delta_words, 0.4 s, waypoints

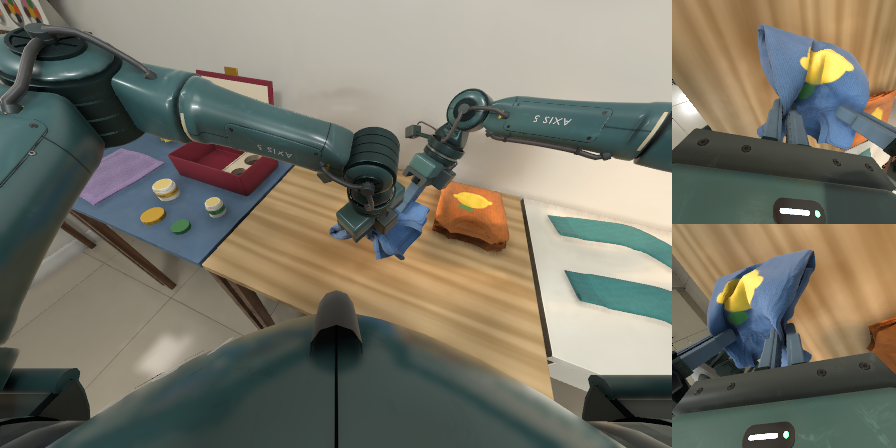R 152 352 363, -36 92 -14, 68 37 63, 9. L 70 351 290, 13 95 28, 75 -28 60, 7. Base. Head 0 49. Camera 1289, 0 75 66, 100 0 0

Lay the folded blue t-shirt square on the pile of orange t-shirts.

R right 0 ccw 1 close 4 L right 0 ccw 1 open 1 B502496475
